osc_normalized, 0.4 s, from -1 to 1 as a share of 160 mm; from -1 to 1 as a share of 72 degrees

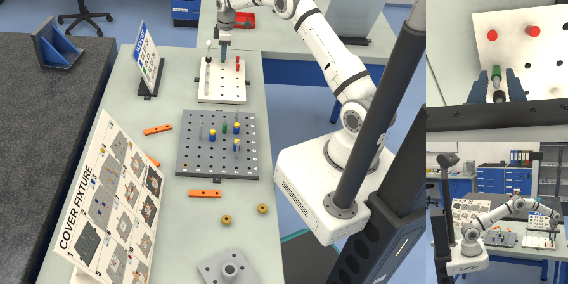R 759 71 908, 0 0 -100, -89 46 0, 28. Base. Camera -497 772 1816, 63 -34 -70, -44 -90 4

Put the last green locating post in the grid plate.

[0.000, 0.000, -0.046, 0.000, 0.000, 0.000, 0.49, 0.000, 0.000, 0.000]
